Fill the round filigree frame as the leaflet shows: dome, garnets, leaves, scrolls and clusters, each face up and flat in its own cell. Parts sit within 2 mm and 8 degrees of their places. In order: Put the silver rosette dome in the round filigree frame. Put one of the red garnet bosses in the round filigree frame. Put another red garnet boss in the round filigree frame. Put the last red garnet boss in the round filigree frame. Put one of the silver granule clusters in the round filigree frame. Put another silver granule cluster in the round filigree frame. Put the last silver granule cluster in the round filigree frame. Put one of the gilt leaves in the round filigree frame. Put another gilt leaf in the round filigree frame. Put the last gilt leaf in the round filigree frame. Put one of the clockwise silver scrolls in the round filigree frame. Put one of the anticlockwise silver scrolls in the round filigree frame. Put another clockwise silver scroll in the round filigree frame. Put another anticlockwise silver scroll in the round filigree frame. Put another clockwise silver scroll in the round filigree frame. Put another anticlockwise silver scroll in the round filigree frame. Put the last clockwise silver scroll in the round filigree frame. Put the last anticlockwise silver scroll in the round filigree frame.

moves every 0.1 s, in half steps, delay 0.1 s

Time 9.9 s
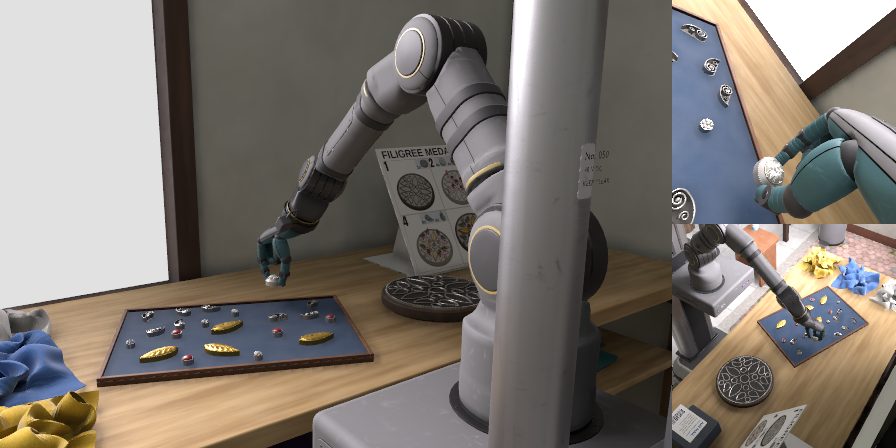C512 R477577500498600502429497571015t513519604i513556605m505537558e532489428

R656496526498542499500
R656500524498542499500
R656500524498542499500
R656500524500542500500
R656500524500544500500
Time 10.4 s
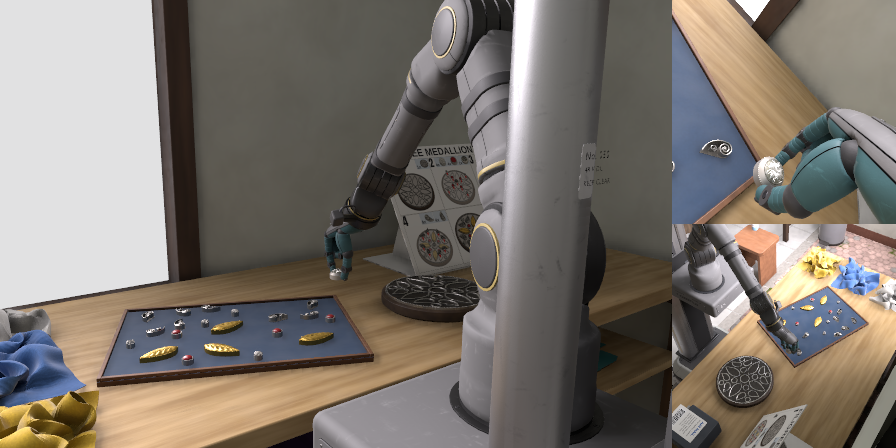C512 R506576504498600502451498587015t513519604i513556605m505537558e542483423

R656500524500544500500
R656500526500544500500
R650502523500540500500
R642506522498538499500
R620516518498534499500
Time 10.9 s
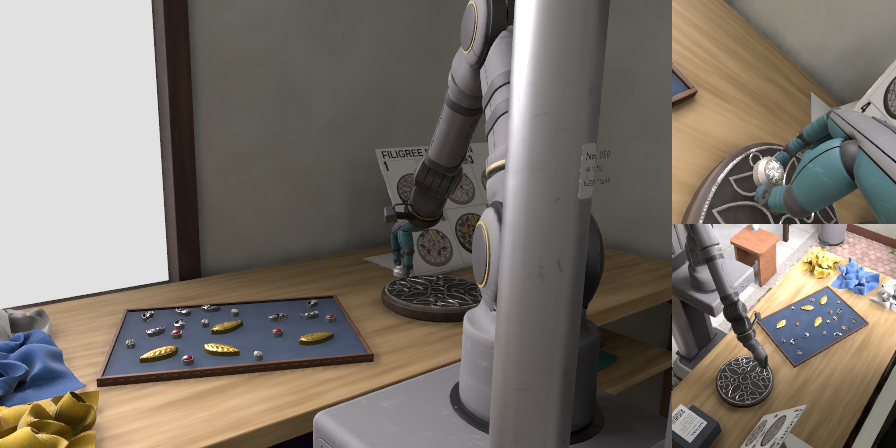C512 R535576509499600502477497597015t513519604i513556605m505537558e550481422

R594524514498528499500
R559528509501518498500
R532526506501510498500
hold
R504510501
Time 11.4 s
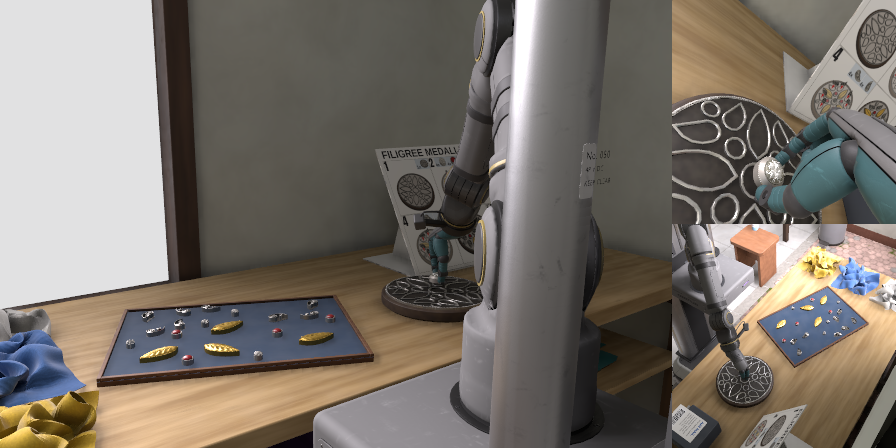C512 R550581511499600502492498600015t513519604i513556605m505537558e554483424

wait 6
R497500501
hold
hold
hold
hold
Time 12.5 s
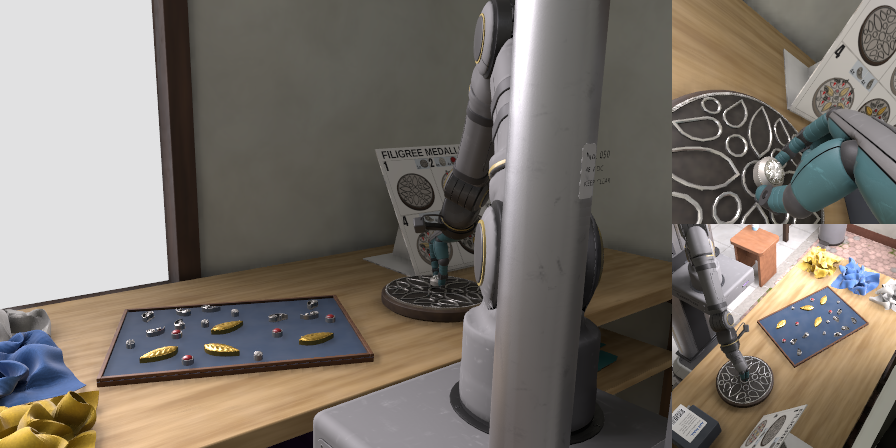C512 R550581511500600502492498600015t513519604i513556605m505537558e554484425

R500506500
R500514500
R500520500
R500520500499500502500
R502514501
hold
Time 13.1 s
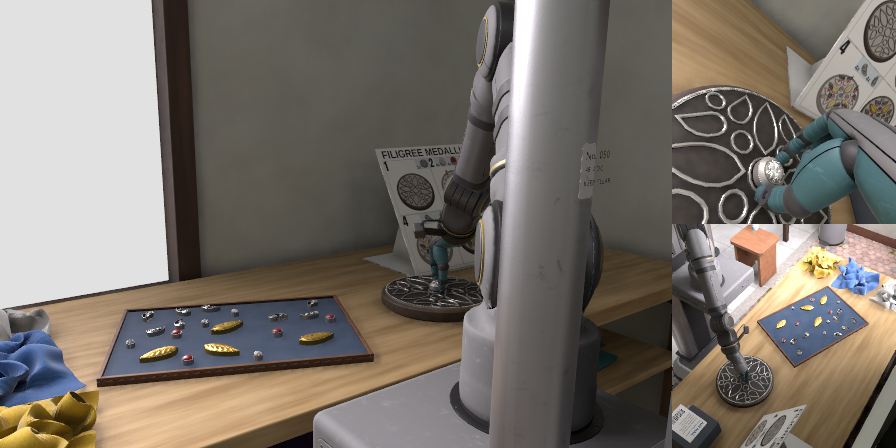C512 R550584511499600502492498600015t513519604i513556605m505537558e555485426

hold
R499502502
hold
hold
Rt499503500
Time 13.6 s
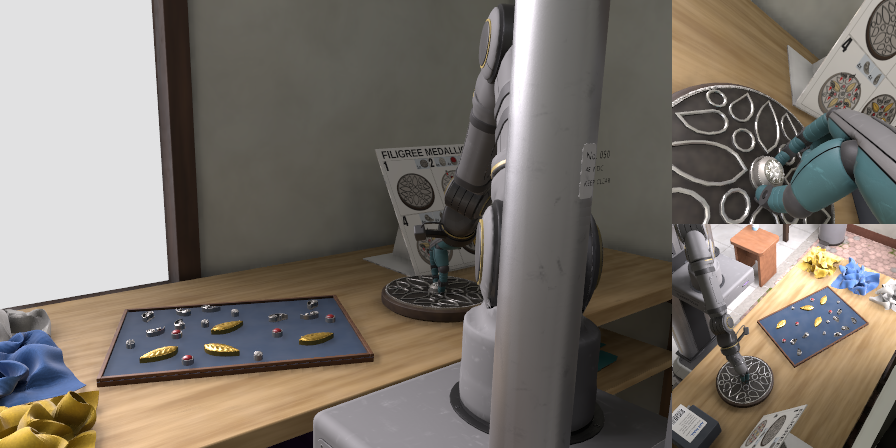C512 R550585511499600502492498600015t513519604i513556605m505537558e556485427

Rt500501500i500499500
R500500500t500499500i500501500
Ri500502500
Rt500498500i500502500
Rt500497500i500503500
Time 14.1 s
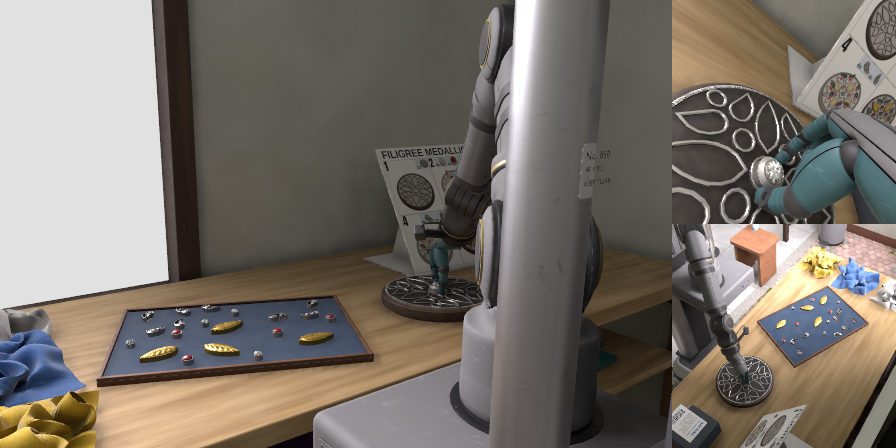C512 R550585511499600502492498600017t513518604i513557605m505537558e556485427

Rt500495500i500504500
Rt500495500
Rt500495500
hold
R500498500
R500492500i500501500
R498482499
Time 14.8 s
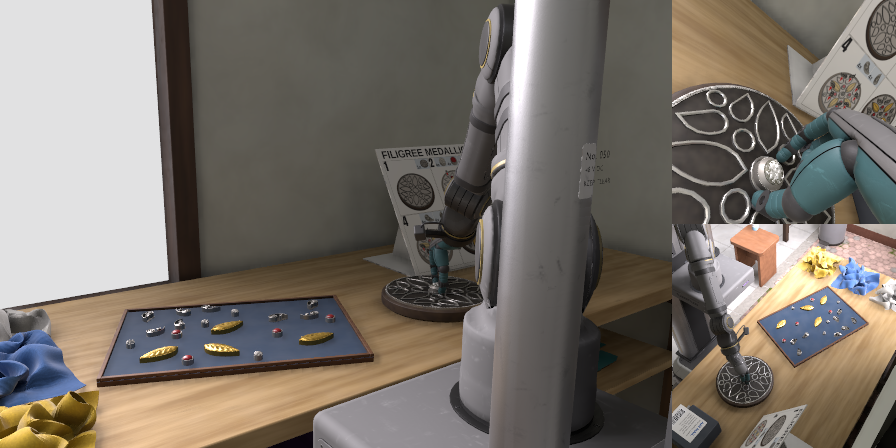C512 R550585511499600502492498600022t513514604i513561605m505537558e556485427

R490468494500496500500
R477454487500490500500t500499500i500502500m500500501
R449454471501482498500t500502500m500500503
R421462455501474498500t500503500m500500504
R396478443500470500500
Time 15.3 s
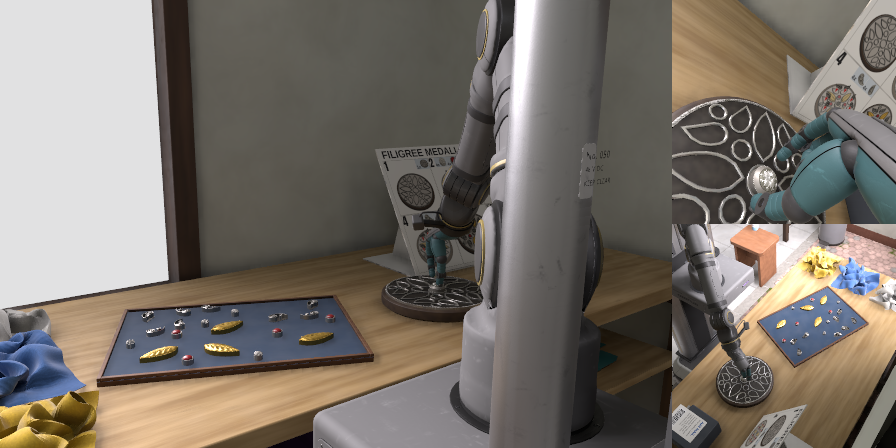C512 R547579510499600502488498599025t513512604i513563605m505537558e554482423

R382488433500468500500m500500502
R377496431500466500500
R374498428500466500500
R374500428500466500500
R376502429498466499500
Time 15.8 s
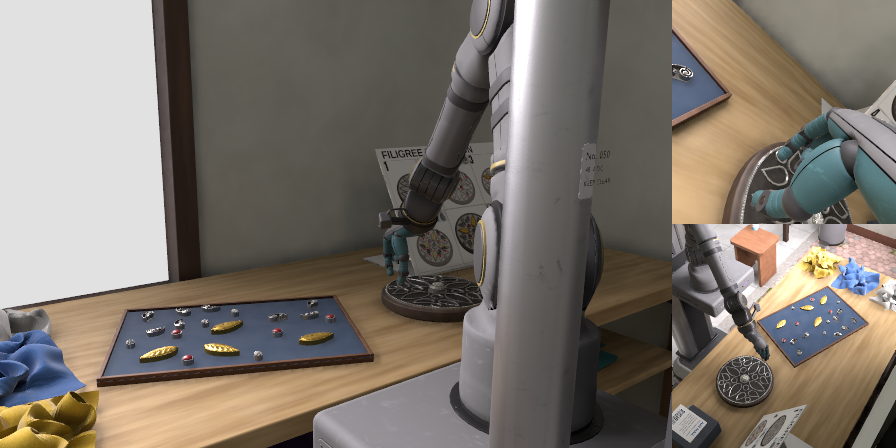C512 R526576498499600503468497595023t513514604i513564605m505537562e551478416

R380510433498466499500
R389520438498468499500
R413536452499472502500
R438546467499478502500
R466544482499486502500
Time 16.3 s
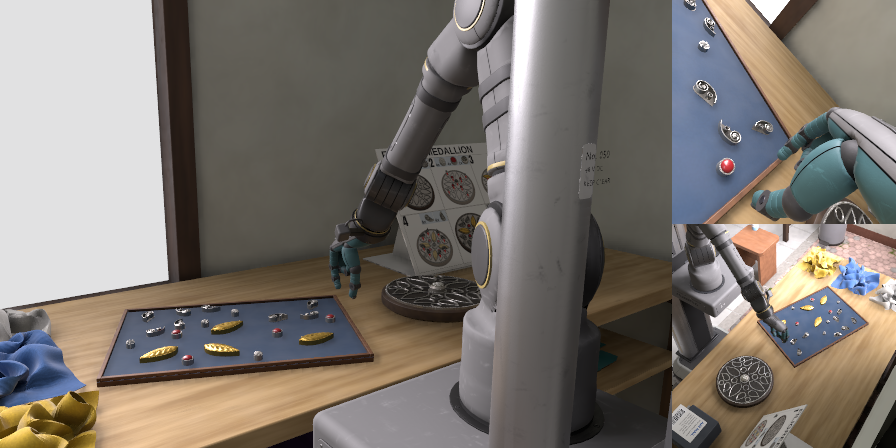C512 R504579485499600502449498586023t513514604i513564605m505537562e546477414

R482532491
R493520497
hold
hold
hold
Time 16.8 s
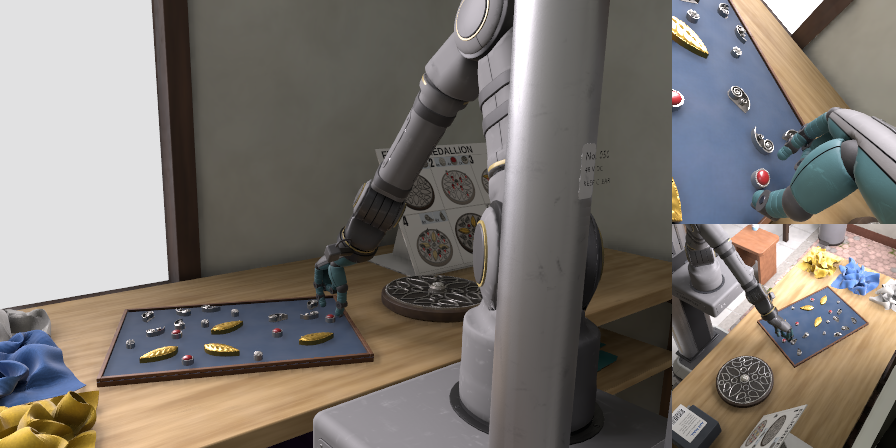C512 R500585483499600502444498583023t513514604i513564605m505537562e548480420

hold
R500502500t500505500i500496500
R502508501500498500500
R502516501i500496500
R502522501t500501500i500499500
R499522502t500503500i500496500m500500499
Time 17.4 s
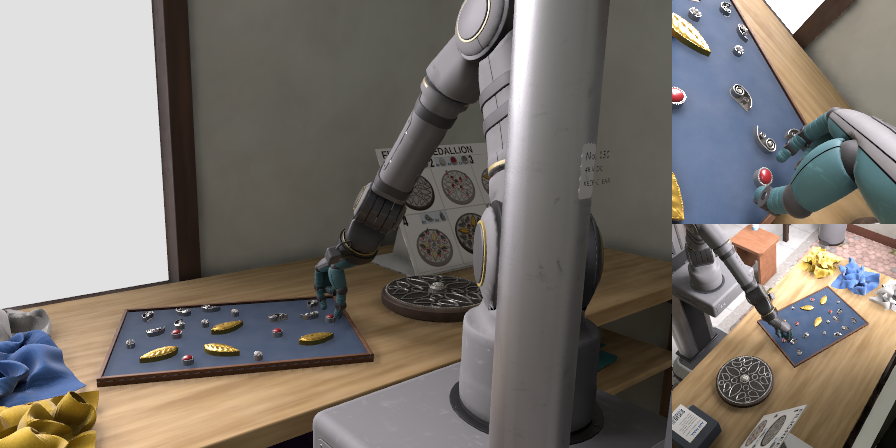C512 R500586483499600502443498582017t513519604i513560605m505537562e549481421

R499518502t500499500i499500500m500500501
Rt499503499i500496499m500500499
Rt499501500i500499500m500500501
Rt500504500i501496500m500500499
Rm500500498
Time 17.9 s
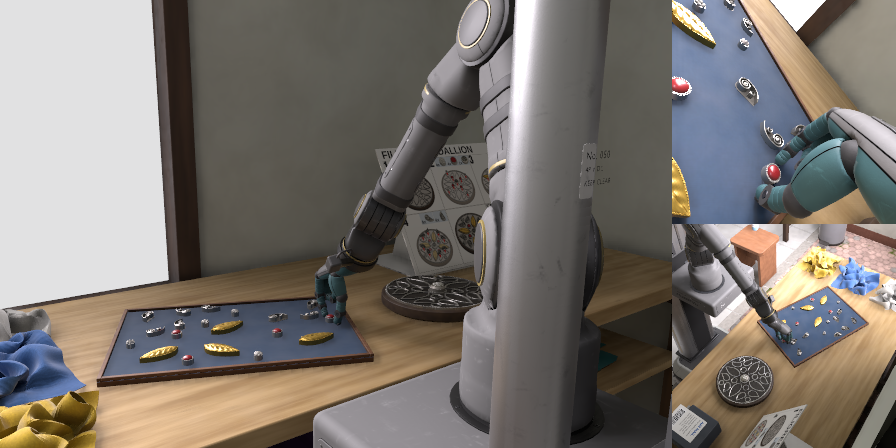C512 R500589483498600502443498582014t513520604i513557605m505537561e550483424

hold
Rt499500500i499502500m500500501
Rt499503500i499499500
Rt499505500i499496500
Ri500496500
Rt500506500i501495500
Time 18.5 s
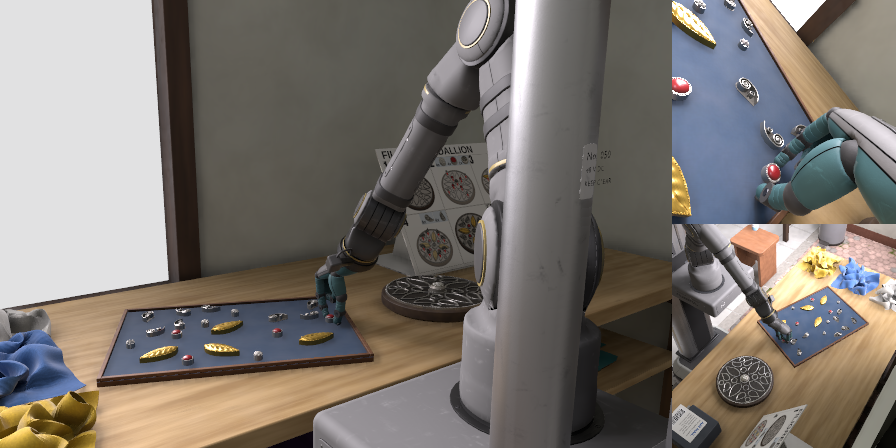C512 R500589483499600502443498582012t513521605i513554605m506536562e549482423

Rt499507499i500497500
Rt500504499i500499500
Rt500505499i500498500m500500499
Ri500498499
R499502502m500500498
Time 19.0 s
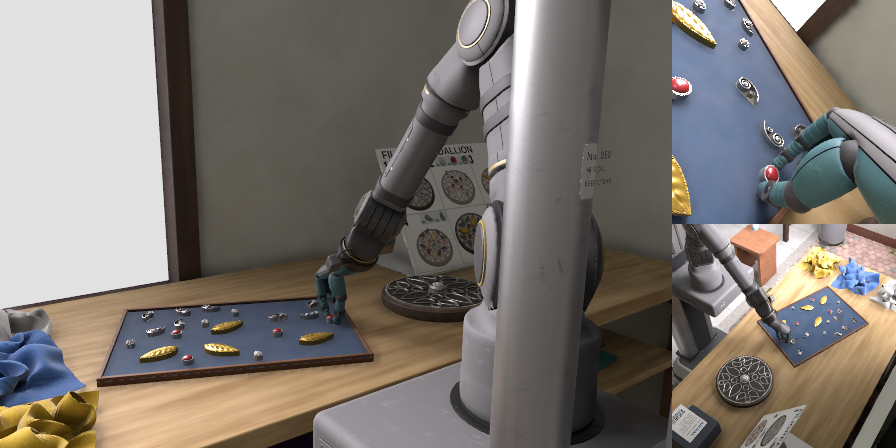C512 R500589483499600502443498582008t513523605i513551605m506536561e549482423

R499496502
R501484503
R505462504500504500500
R515442510500508500500
R540432529500512500500
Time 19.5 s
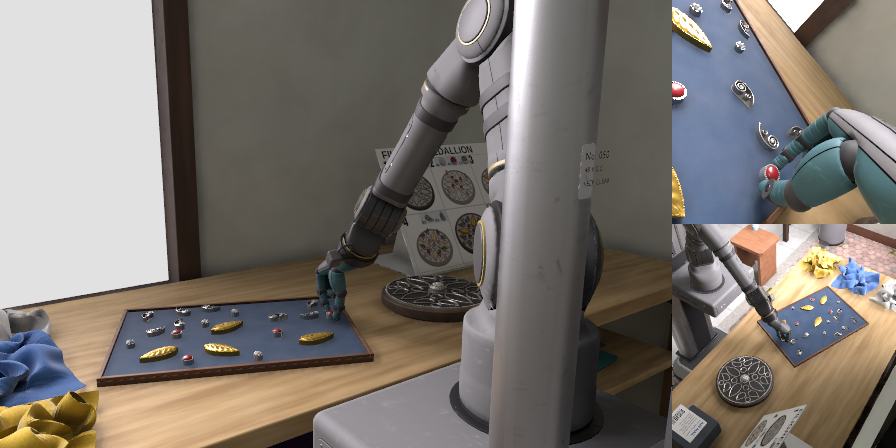C512 R500586483499600502444498583007t513524605i513551605m506537560e549482422

R568436551500516500500
R598454572500520500500
R617474585500522500500
R627488592500522500500e531514525
R631496593500522500500
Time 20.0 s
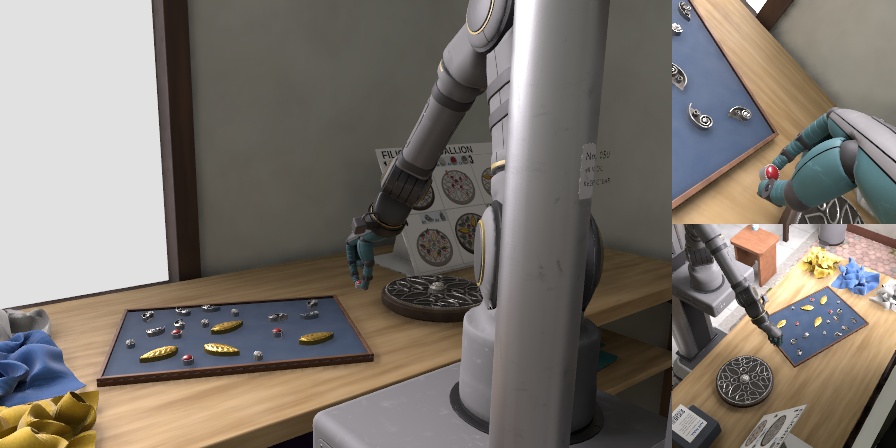C512 R515577494499600502454498589007t513524605i513551605m506537560e550478416

R631498593500524500500
R631500593500524500500
R628502590500522500500
R619508584501522498500
R599518570501518498500
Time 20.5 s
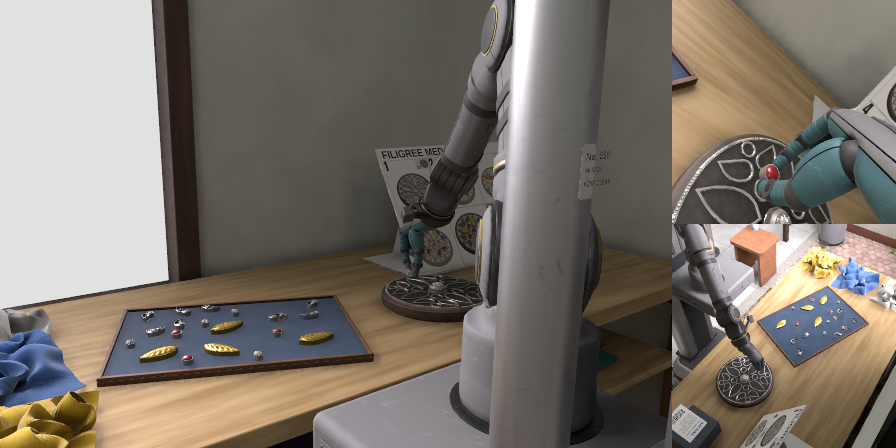C512 R539576511499600501467498594007t513524605i513551605m506537560e556483423

R577526555503516499500
R549530535
R527526519502506501500
R510518508
hold
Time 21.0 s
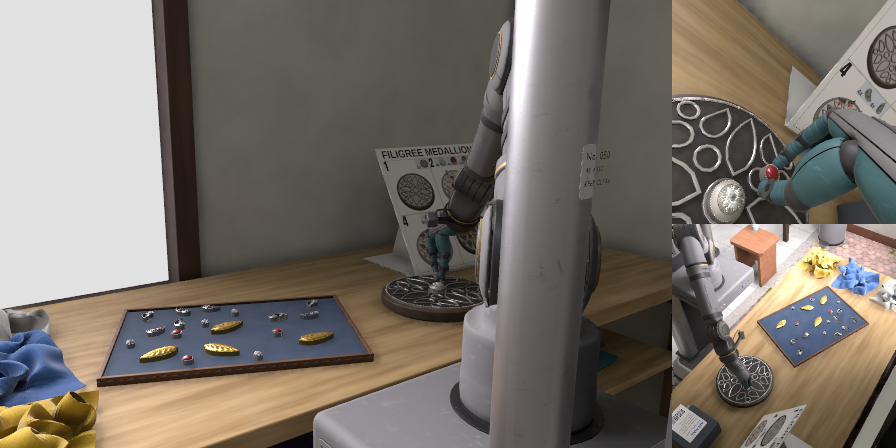C512 R551581520499600502475498597007t513524605i513551605m506537560e560489430

hold
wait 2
R499506502
R499514504499500497500
R499518504
R497518501
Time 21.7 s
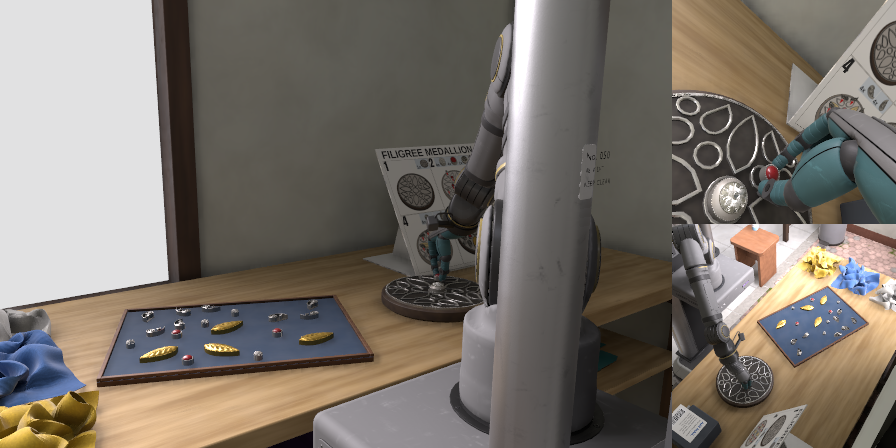C512 R551583520499600502475498597007t513524605i513551605m506537560e561490431

R499512502500500500500
hold
R500502500
hold
hold
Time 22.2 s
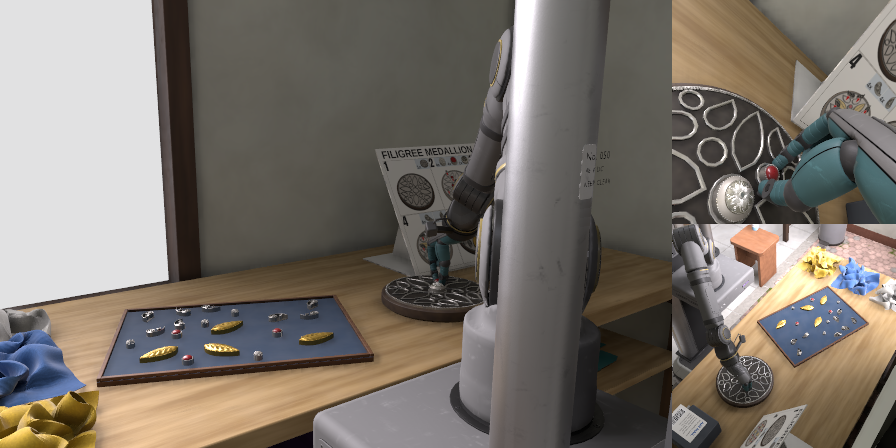C512 R551585521499600502475498597007t513524605i513551605m506537560e561491433

hold
Rt500501500i500499500
Rt500499500i500499500
Ri500501500
Rt500498500i500502500
Rt500498500i500503500
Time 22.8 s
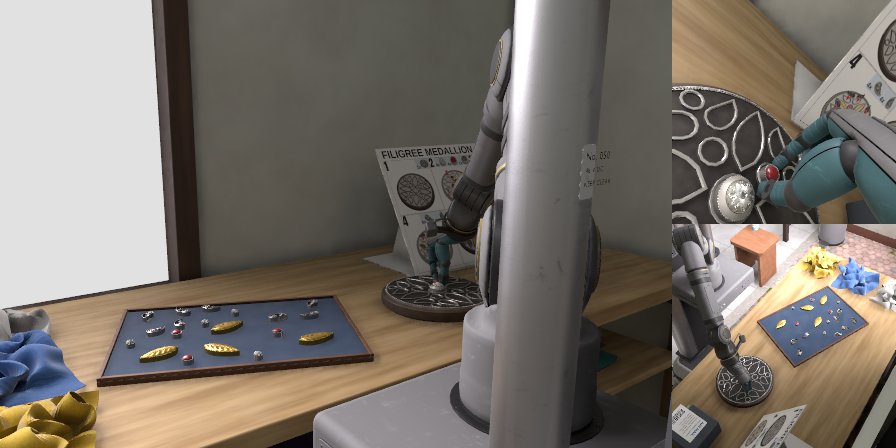C512 R551585520499600502475498597008t513523605i513551605m506537560e561491433

Rt500497500i500504500
Rt500496500
Rt500495500i500503500
hold
Rt499496500i499503500
R499496502
R500488500t499496500i499504500
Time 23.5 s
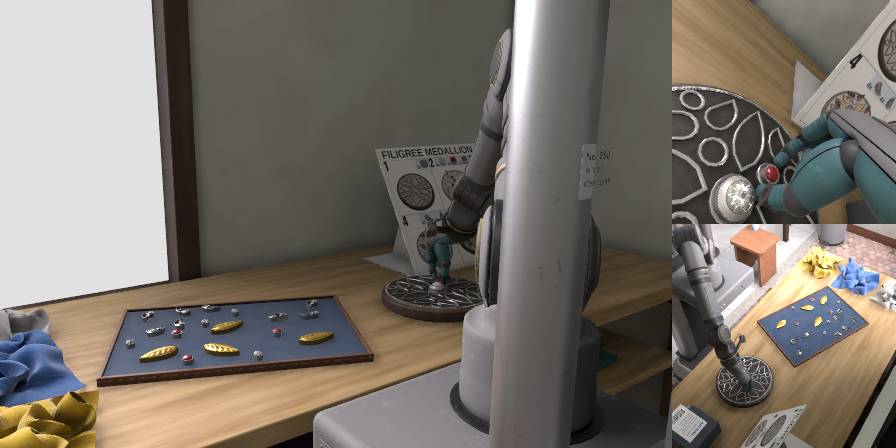C512 R551585520499600502475498597013t513520604i513554605m506537560e561491433

R493474495
R484458487i500503501
R458452470t500502500i500501500m500500501
R429458450t500503500m500500502
R401472430t500504500i500499500
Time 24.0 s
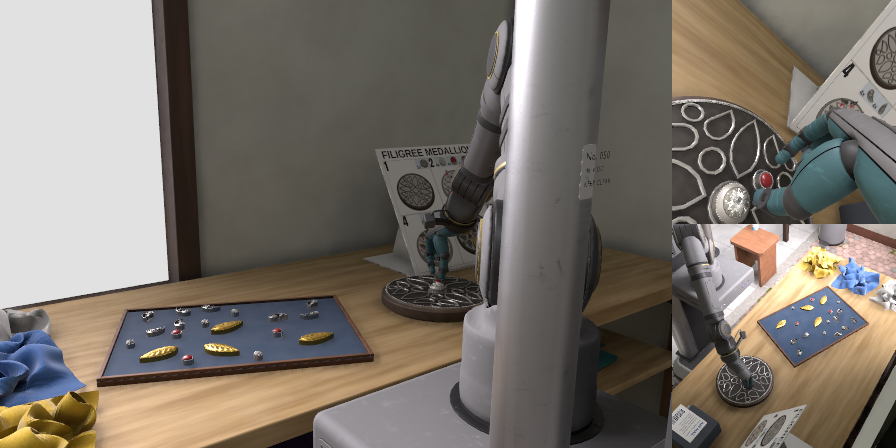C512 R549580519499600502475498597018t513517604i513559605m506536560e559488430

R385484415
R376494407
R373498404
R372500406
R376500407
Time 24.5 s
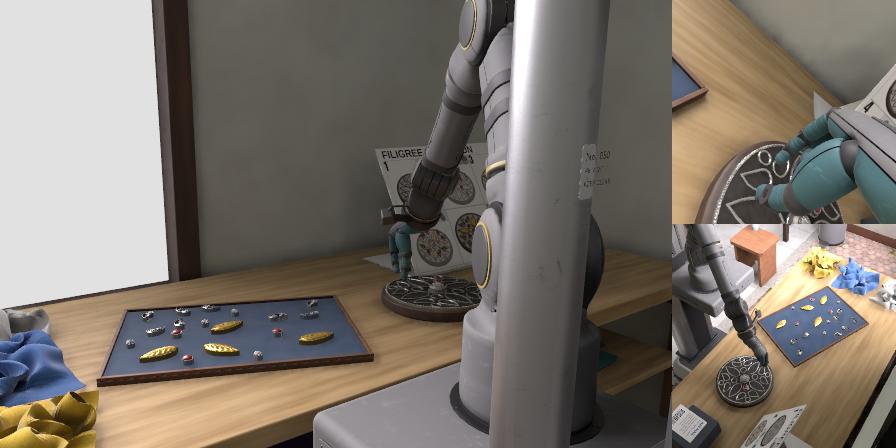C512 R529576504500600502475498597014t513520605i513558605m506536562e547480419

R379500410
R380500411
R378498412
R375498409
R373498408e411516404
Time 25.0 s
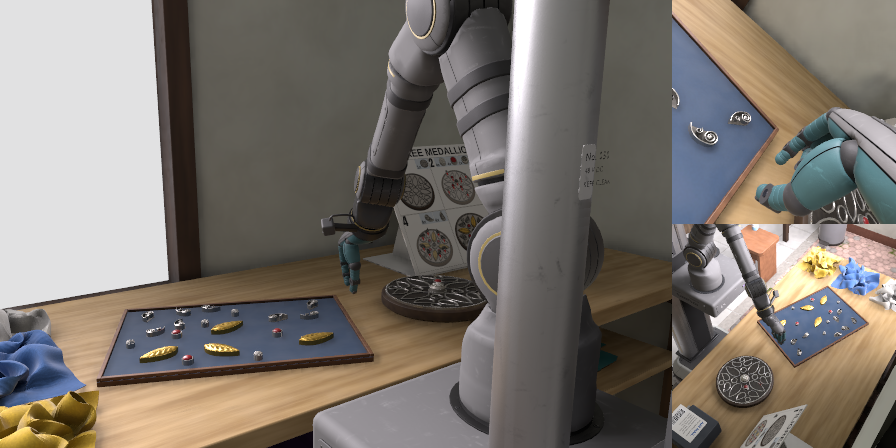C512 R506577487499600502475498597014t513520604i513558605m506536562e531477406

R374504411e416524404
R385514417e422530415
R409532436e431534440
R437544453e444534467
R465546475e463526490
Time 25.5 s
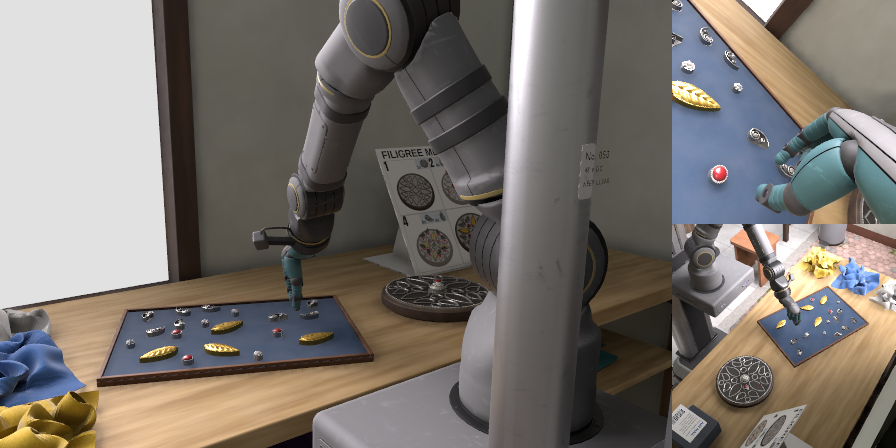C512 R483579471500600502475498597014t513520604i513558605m506536562e515482390

R483536489e478518502
R493522495e489508506
Re496502505
hold
hold
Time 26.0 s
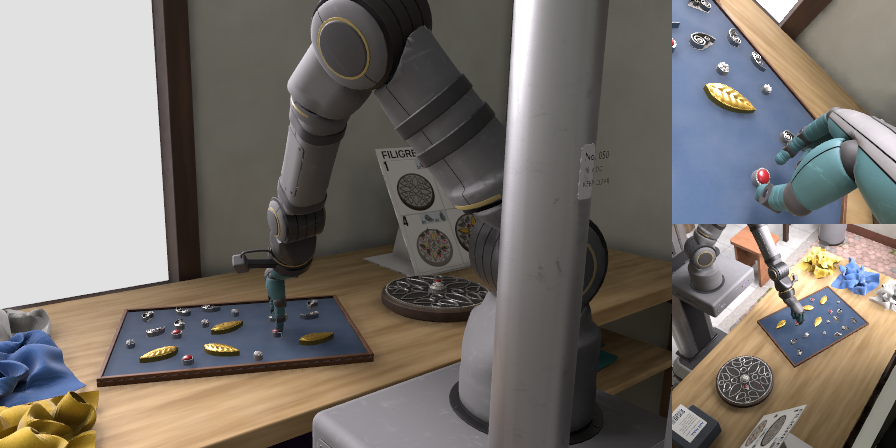C512 R479585467500600502475498597014t513520604i513558605m506536562e510485389

hold
hold
R501504503
R501508503
R501516503
R501522503
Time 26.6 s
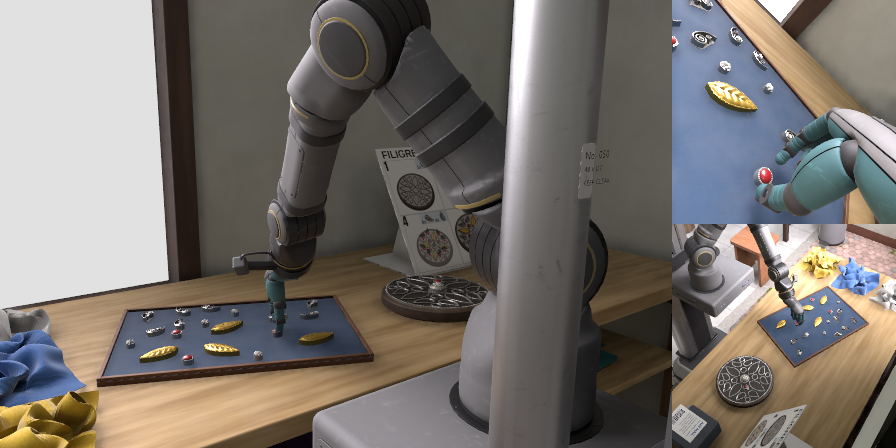C512 R479586467499600502475498597014t513520604i513558605m506536562e510485389

R501522503
R501516503
R502510501
hold
hold
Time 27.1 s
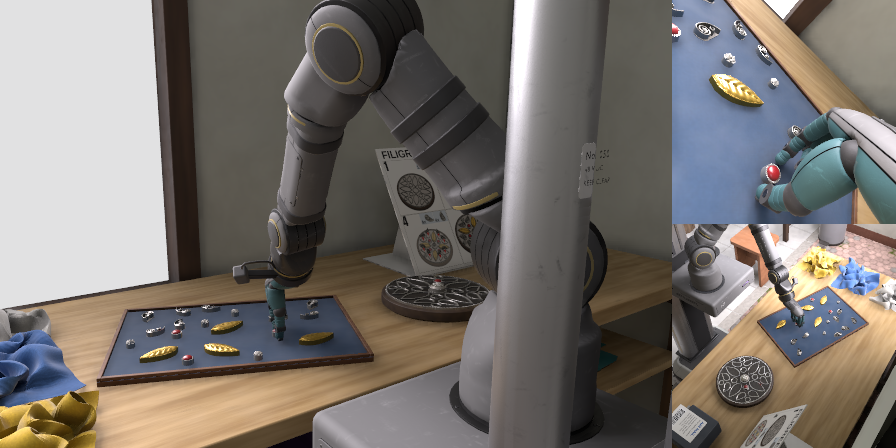C512 R479589468499600502475498597014t513521604i513558605m506536562e509486391

hold
Rt500502500i500498500
Rt500504500i500495500
hold
Rt500504500i500495500
Rt500505500i501496500
Rt500505500
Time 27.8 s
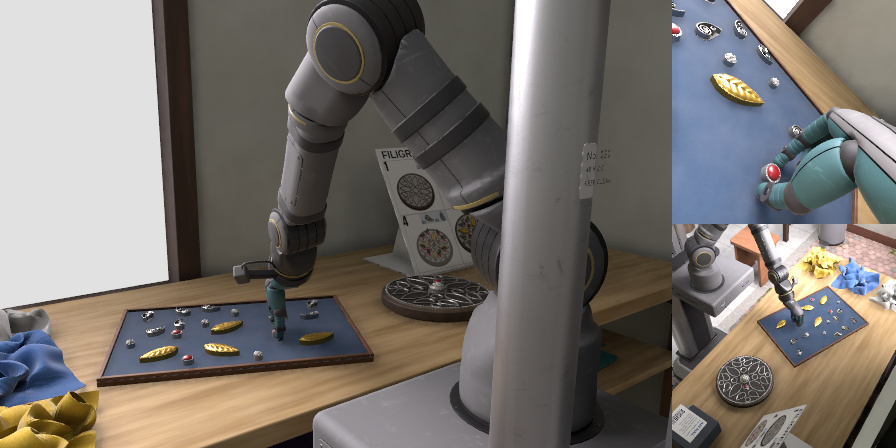C512 R479589467499600502475498597010t513522605i513553605m506536562e509486391

Rt500506500i500498500
Rt500504499i500497499
R501504503t500505499m500500499
R501498503i500497499
R501486503i500498500m500500498
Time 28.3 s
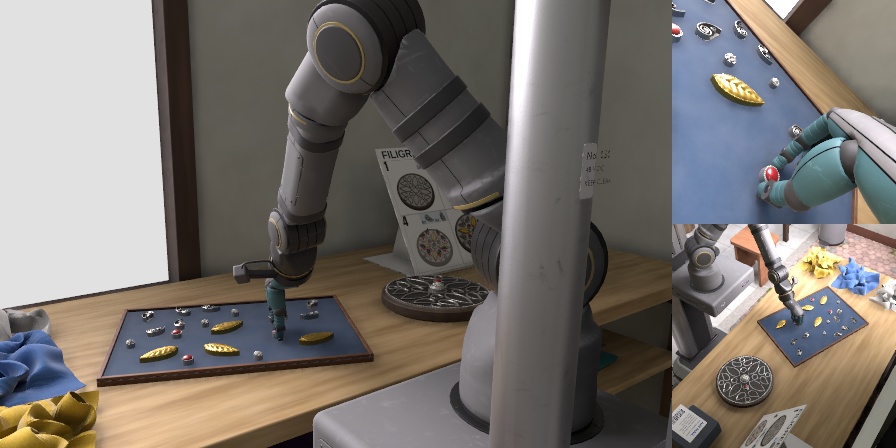C512 R479589467499600502475498597008t513523605i513550605m506536562e509486391

R504466506
R513446510
R539434522
R566436535
R595452549
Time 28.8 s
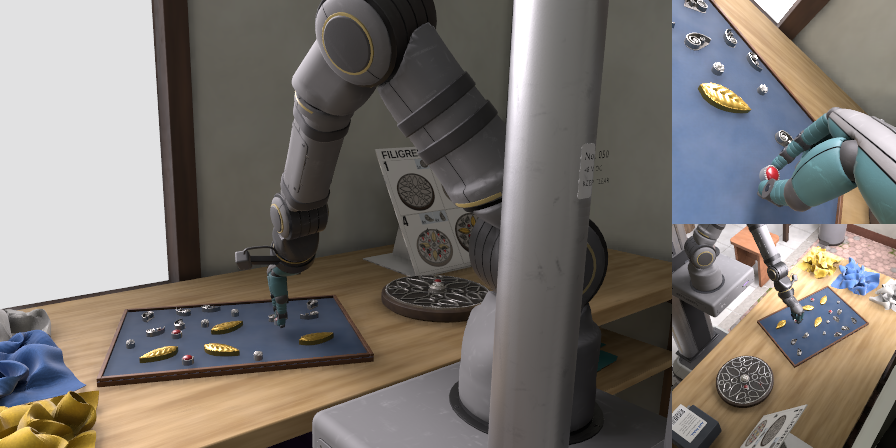C512 R480583468499600502475498597007t513524605i513551606m506537560e512484389

R614472559
R621488564
R619496563
R612496560
R603496554
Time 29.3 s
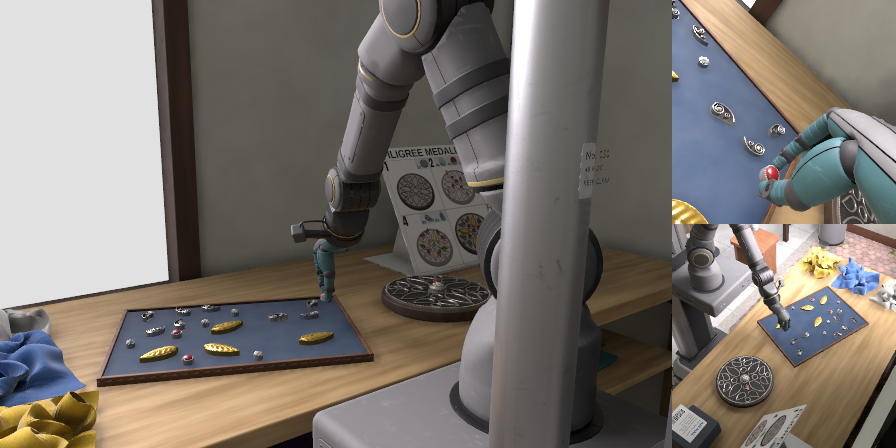C512 R500577478499600502475498597007t513524605i513551606m506537560e527477399

R598496552
R594496551
R594496551
R596496551
R607498556
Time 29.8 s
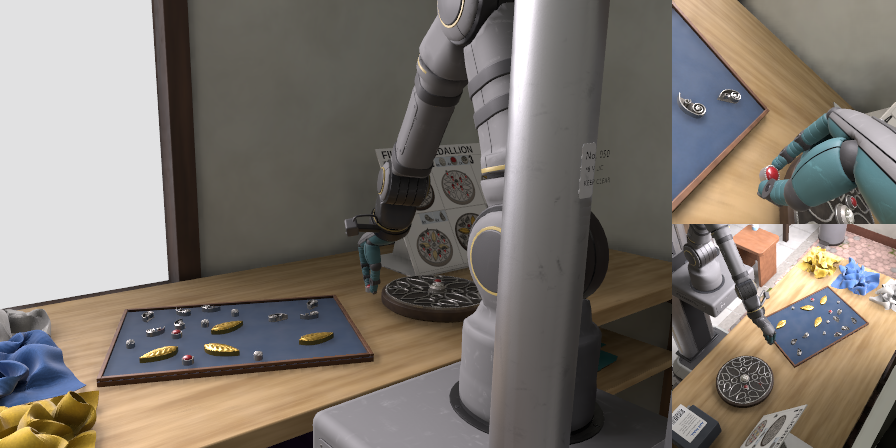C512 R518577488500600502475498597007t513524605i513551606m506537560e542476408

R617498562
R626498568
R630498569
R627502566
R620506561
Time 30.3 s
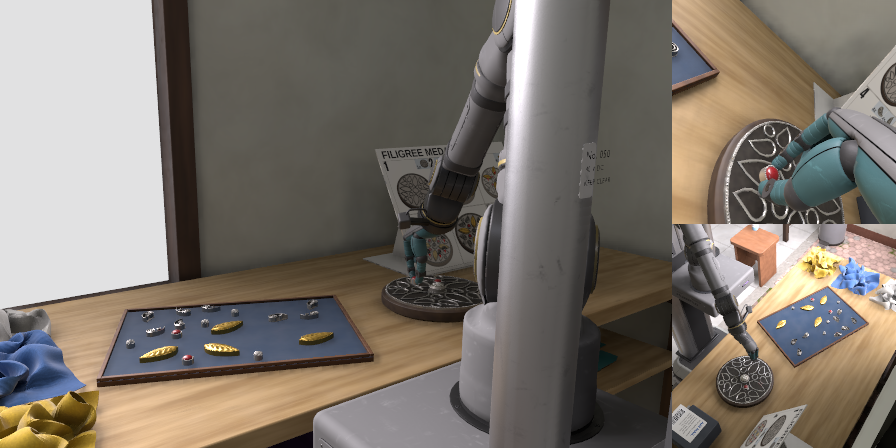C512 R539577499500600502475498597007t513524605i513551606m506537560e558479416

R600518551
R577528539
R549530524
R525526512
R509518506
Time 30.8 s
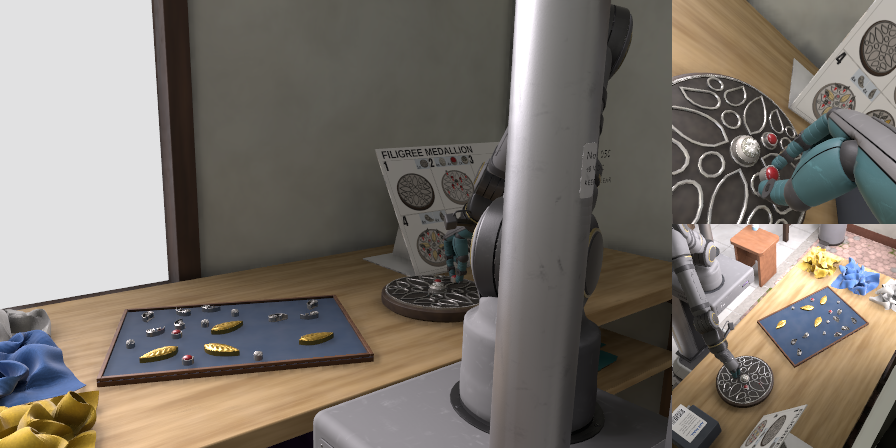C512 R558580509499600502475498597007t513524605i513551606m506537560e571485422

hold
hold
hold
hold
R497506501
R497510501
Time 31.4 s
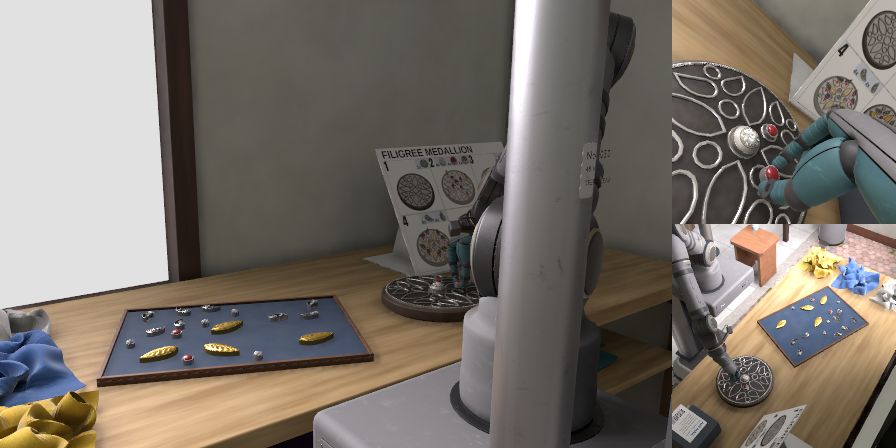C512 R559582509499600502475498597007t513524605i513551606m506537560e572487423

R497516501
R497516501
hold
hold
hold
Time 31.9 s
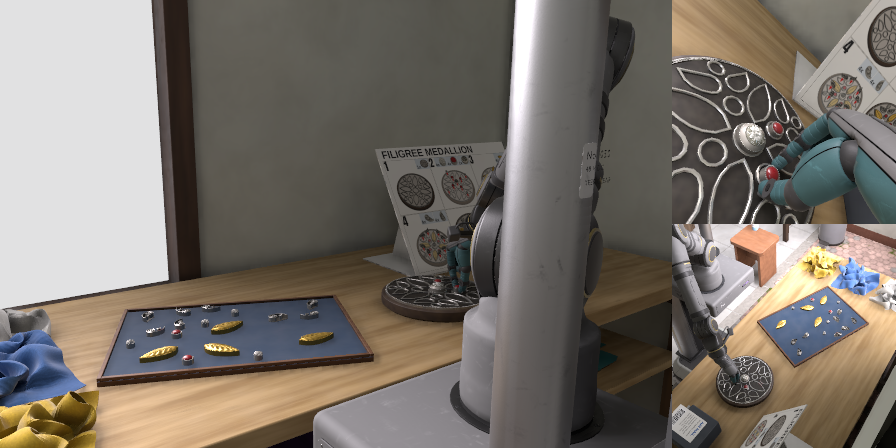C512 R558584509499600502475498597007t513525605i513551606m506537560e573488424

hold
Rt500501500i500498500
Rt500499500i500499500
Ri500501500
Rt500498500i500502500
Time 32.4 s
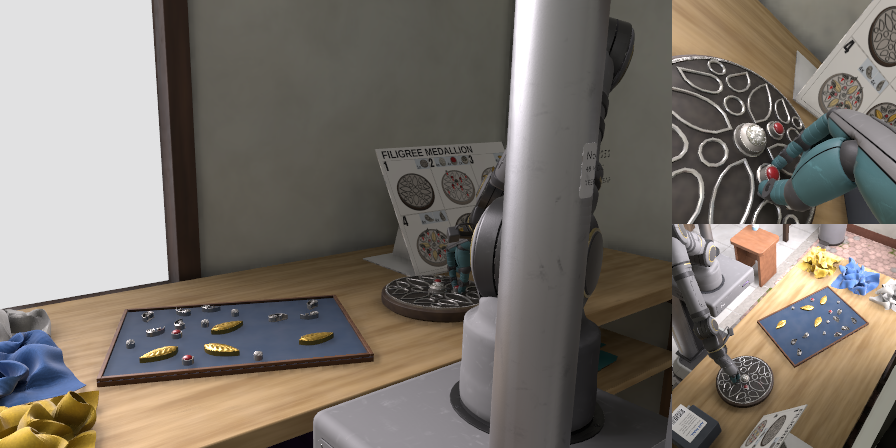C512 R558585509499600502475498597007t513524605i513551606m506536560e573488424

Rt500498500i500503500
Rt500497500i499504500
Rt500496500i499509500m500500501
Rt500498500i499510500m500500502
Ri500510500
